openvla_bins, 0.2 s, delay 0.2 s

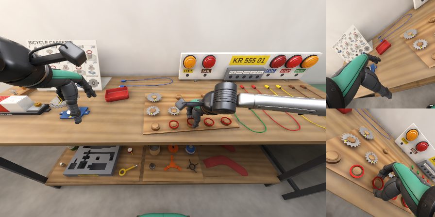R 127 52 471, 1 74 67, -8 -67 74, 38, tips 15 18 124, 24 71 125, 7 70 125, -10 41 59, -21 40 54. L -240 -10 335, -1 73 68, 17 67 -72, 96, tips 15 12 123, 24 -105 124, 6 -106 125, -10 -40 66, -22 -39 60. Base. Head 0 33. Camera 1273, 0 -74 -67

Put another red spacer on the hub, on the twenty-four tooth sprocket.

137 104 113 128 128 128 62 128 129 128 128 128 128 128 128 128 128 128 128 128 128 128 140 126 135 128 128 128 255 128 128 128 128 128 128 128 128 128 128 128 128 128 128 128 128 128 128 128 128
